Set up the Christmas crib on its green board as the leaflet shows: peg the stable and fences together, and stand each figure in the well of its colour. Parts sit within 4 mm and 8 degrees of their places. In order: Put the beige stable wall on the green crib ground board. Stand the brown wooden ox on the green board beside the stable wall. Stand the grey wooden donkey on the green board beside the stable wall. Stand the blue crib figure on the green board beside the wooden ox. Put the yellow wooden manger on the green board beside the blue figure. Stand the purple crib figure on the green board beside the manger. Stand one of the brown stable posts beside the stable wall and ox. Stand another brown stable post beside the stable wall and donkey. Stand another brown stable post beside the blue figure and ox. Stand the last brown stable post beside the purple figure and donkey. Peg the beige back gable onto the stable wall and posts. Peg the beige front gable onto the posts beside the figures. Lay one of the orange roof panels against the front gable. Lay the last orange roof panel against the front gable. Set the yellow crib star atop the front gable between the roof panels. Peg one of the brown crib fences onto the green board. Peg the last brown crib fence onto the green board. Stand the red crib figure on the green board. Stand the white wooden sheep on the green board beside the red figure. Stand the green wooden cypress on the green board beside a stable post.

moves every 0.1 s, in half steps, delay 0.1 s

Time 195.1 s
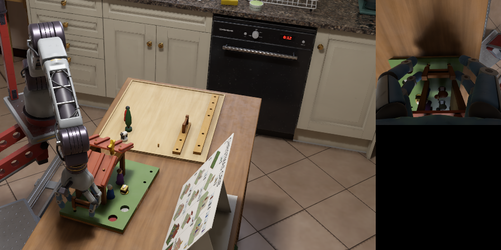C536 R432792547500600499405500531083t518450647i518549647m482542647r482458647e401694629

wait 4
R501504503
R501506503
R500508500
R499510497
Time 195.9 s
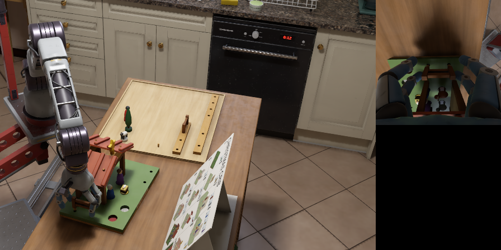C536 R432793547500600499405500531083t518450647i518549647m482542647r482458647e401694629

R500512500
R500512500
R500512500
R500512500
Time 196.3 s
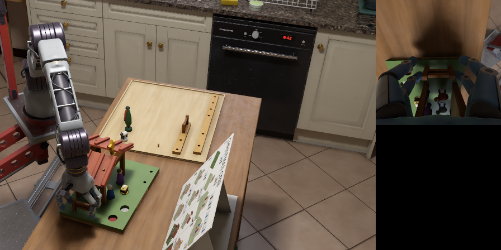C536 R432796547500600499405500531083t518450647i518549647m482542647r482458647e401695628

R500508500
R500504500
R500502500
hold
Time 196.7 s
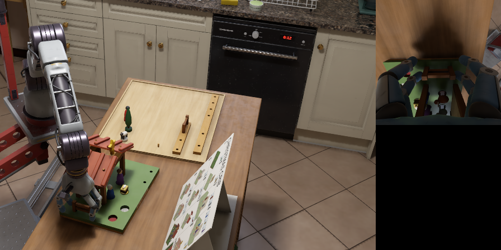C536 R432797547500600499405500531083t518450647i518549647m482542647r482458647e401695627

hold
Rm500492500r500508500
R500498500m500497500r500503500
Rm500501500r500499500
Rt500499500i500501500
Rt500498500i500502500m500501500r500499500
R500498500m500501500r500499500
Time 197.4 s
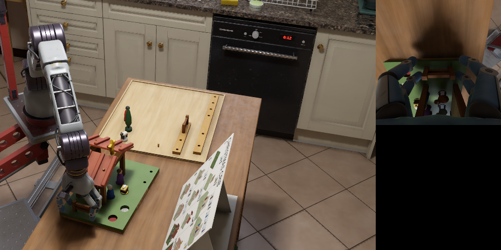C536 R432797547500600499405500531084t518450647i518550647m482543648r482457647e401695628

R500490500t500496500i500504500m500503500r500497500
R500478500t500497500i500503500m500503500r500497500
R500448500t500499500i500501500m500504500r500496500
R500418500t500501500i500499500m500506500r500494500
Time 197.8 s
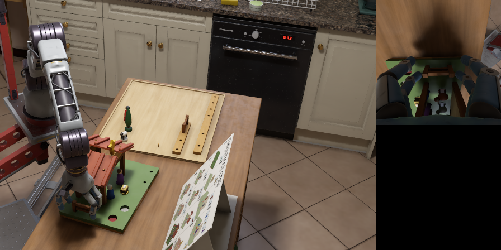C536 R432792547500600499405500531090t518447647i518553647m482546648r482454648e401693629

R502386504499498502500t500502500m500505499r500495499
R509370512499496502500
R522366532500490500500
R538376553500484500500
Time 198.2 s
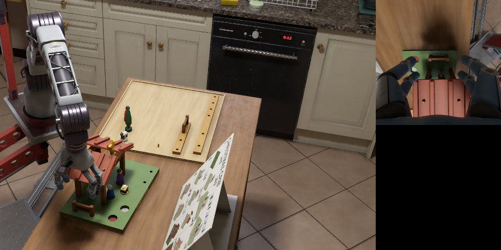C536 R434768550499600498404500528088t518448647i518552647m482551647r482449647e399686637

R554398577500476500500
R566416596502472501500
R573440607502466501500
R576456614503462499500
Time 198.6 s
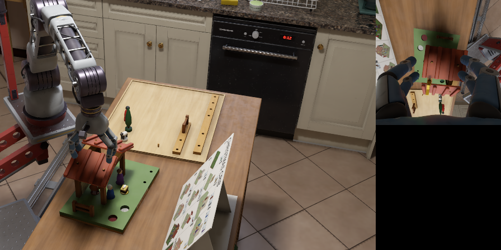C536 R447750568499600498400499510088t518448647i518552647m482551647r482449647e401677651

R578470618503456499500
R580480619503454499500
R582488620500452500500
R582494620500450500500
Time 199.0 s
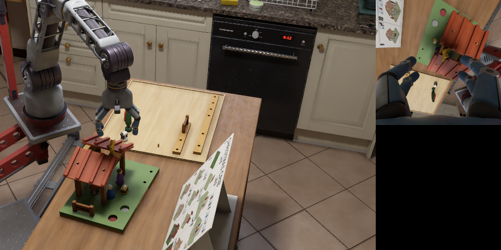C536 R463745592500600498402499478088t518448647i518552647m482551647r482449647e403672664

R583498621501448498500
R582502620503446499500
R581504621503446499500
R582510620502448501500
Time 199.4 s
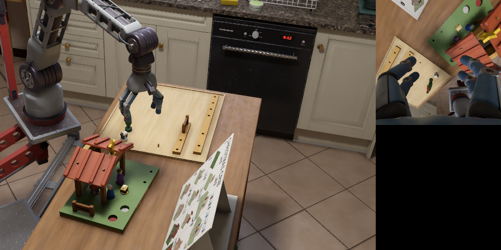C536 R480745616500600499417499444088t518448647i518552647m482551647r482449647e406670674

R582514620501450498500
R580522619501450498500
R578530618503452499500
R578538615503454499500
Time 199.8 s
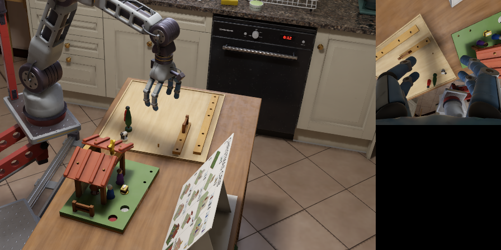C536 R497749640500600499442499419088t518448647i518552647m482551647r482449647e413671681

R577550612501458498500
R573562607501462498500
R566582599500468500500
R558596586501472498500
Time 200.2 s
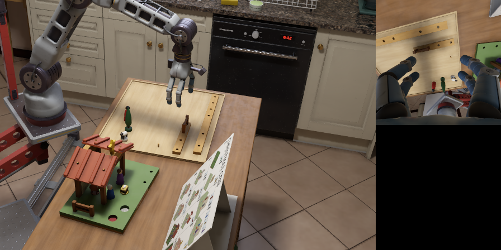C536 R512762662500600499465499406088t518448647i518552647m482551647r482449647e423675686

R546614570501478498500
R534620551501484498500
R522606530501490498500
R511582513501494498500
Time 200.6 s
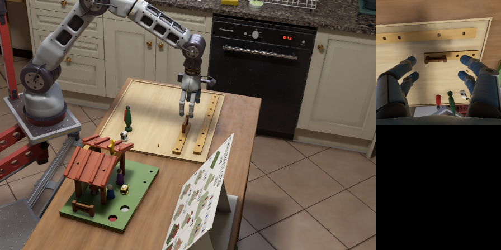C536 R519784673500600499478499403087t518448647i518552647m482551647r482449647e435682689

R502550504
R499530502500498500500
hold
hold
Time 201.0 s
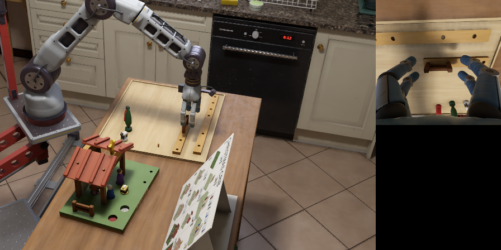C536 R520792673500600499479499402087t518448647i518552647m482551647r482449647e438684689

hold
R500500500
hold
R502504501t500502500r500501500
R502512501t500506500i500494500m500493500r500507500
R500522500t500502500i500499500m500499500r500501500
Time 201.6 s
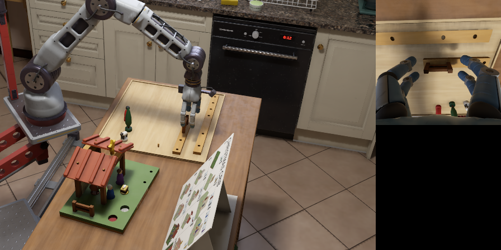C536 R520793674501600499479499402085t518450647i518551647m482550647r482450647e438685689

R500528500t500502500i500496500m500496500r500504500
R500526500t500498500i500501500m500502500r500498500
R500518500
R500510500
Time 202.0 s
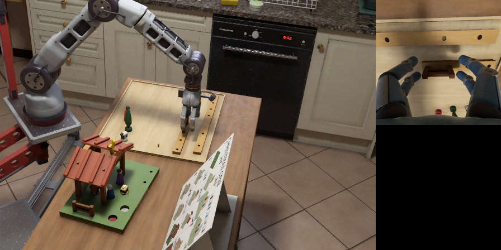C536 R520797674501600499479499402082t518451647i518549647m482549647r482452647e440686688

hold
hold
hold
Rm500492500r500510500
Rm500488500r500511500
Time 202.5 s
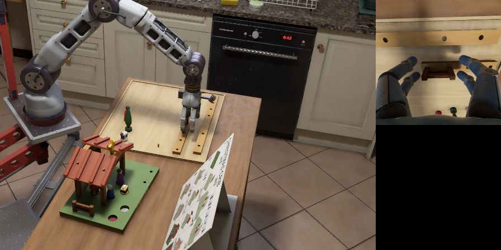C536 R520798674501600499479499402083t518450647i518549647m482548647r482452647e440686688

Rm500488500r500512500
Rm500488499r500512499
Rm500488499
hold
hold
Rr500511499
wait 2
R500490500
R499478497
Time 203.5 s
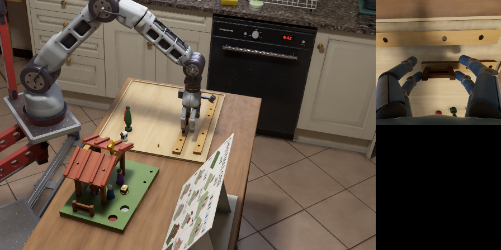C536 R520798674501600499479499402083t518450647i518549647m482542647r482458647e440686688

R493458484
R485450463500502500500
R467458424
R454480390500504500500
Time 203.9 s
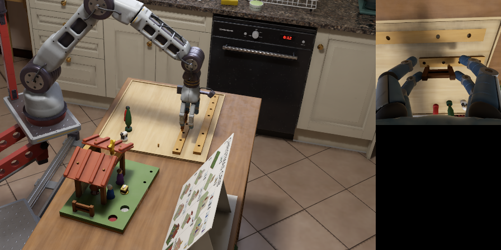C536 R517789666501600499479499402083t518450647i518549647m482542647r482458647e435683686

R444492368500506500500
R444498365500506500500
R444500365500506500500
R444500365499506502500
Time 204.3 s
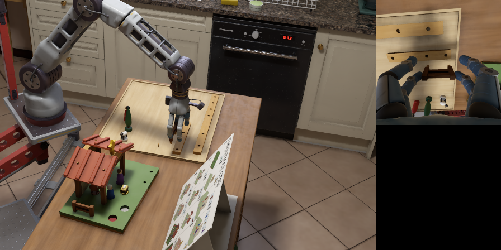C536 R505788639501600500475500403083t518450647i518549647m482542647r482458647e429681674

R444500365499508502500
R444500365499508502500
R444502368
R449504376498504499500
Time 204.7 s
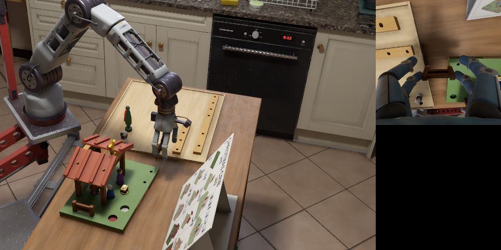C536 R494788612500600500470500405083t518450647i518549647m482542647r482458647e425683662

R459512402
R472520434499502502500
R486522466
R496516488
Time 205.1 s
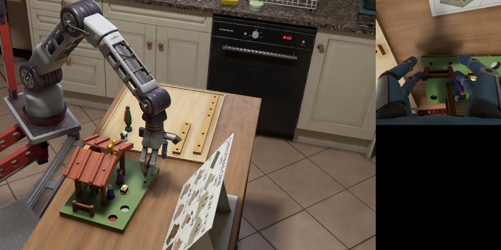C536 R487791597500600500469500405083t518450647i518550647m482542647r482458647e424687654

R500510500
R502504501
hold
hold
hold
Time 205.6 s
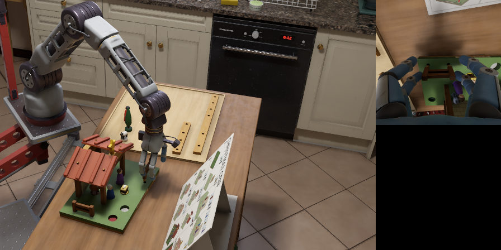C536 R487793597500600499469499405083t518450647i518550647m482542647r482458647e424687654

hold
R500502500499500497500
R500504500
R500506500
R499508502
R499510502
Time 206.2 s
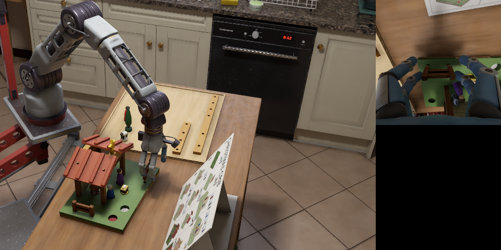C536 R487794597501600499469499405083t518450647i518550647m482542647r482458647e424687654

R500512500
R500512500
R500512500
R500512500
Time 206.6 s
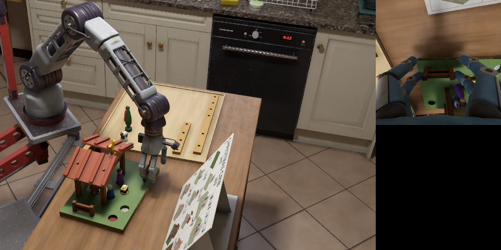C536 R487796597501600499469499405083t518450647i518550647m482542647r482458647e425688653

R500510500
R500504500
hold
hold
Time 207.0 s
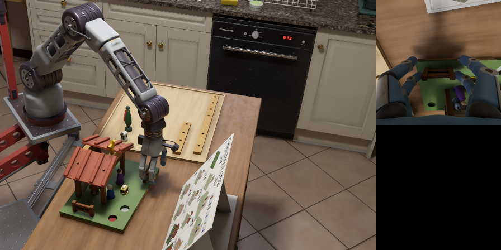C536 R487797597501600499469499405083t518450647i518550647m482542647r482458647e425688653

Rm500494500r500506500
R500500500m500499500r500500501
Rt500499500m500501500r500499500
Ri500501500
R500500500t500498500i500502500m500501500r500499500
R500498500t500498500i500503500m500501500r500499500
R500492500t500496500i500504500m500504500r500496500
R500480500t500498500i500502500r500497500
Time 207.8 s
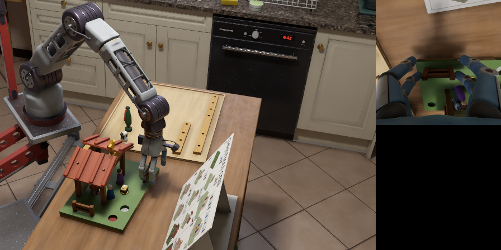C536 R487797597501600499469499405087t518448647i518551647m482544647r482456647e425688653

R500456504500496500500t500500499m500505500r500496500
R498434515500488500500t500502500i500499500m500506500r500495500
R490418548500470500500i500498500
R482420580500452500500
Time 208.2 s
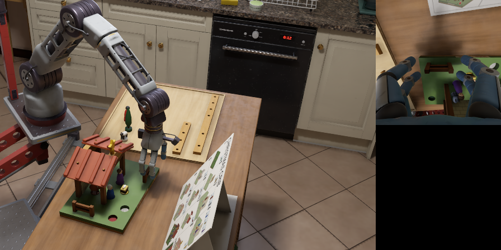C536 R487787599501600499474499403089t518448647i518553647m482549647r482451647e421683658

R476436605499432502500
R474462613499418502500
R473482614502412501500
R472492612502410501500
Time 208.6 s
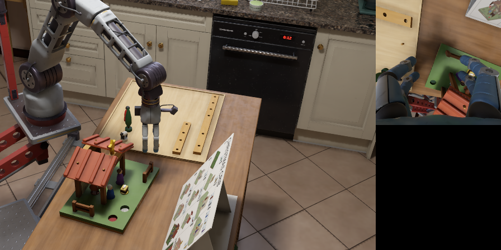C536 R482776620501600498523498403087t518448647i518551647m482551647r482449647e411672673

R471498609502410501500
R469498610500410500500
R464498609502412501500
R462500613501412503500
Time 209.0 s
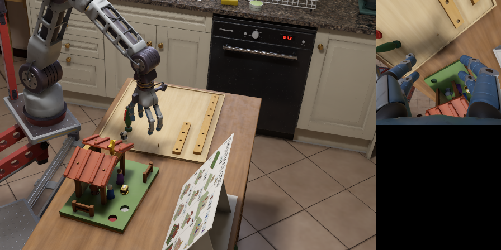C536 R476775642502600498576498435087t518448647i518551647m482551647r482449647e402666684

R457500617501412503500
R452500621502412501500
R447504622502416501500
R444512623502422501500
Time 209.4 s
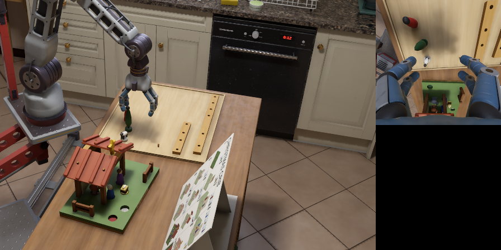C536 R468775666501600499600499491087t518448647i518551647m482551647r482449647e390662694

R444526616502434501500
R448538604502446501500
R463546573502464501500
R477546542502480501500
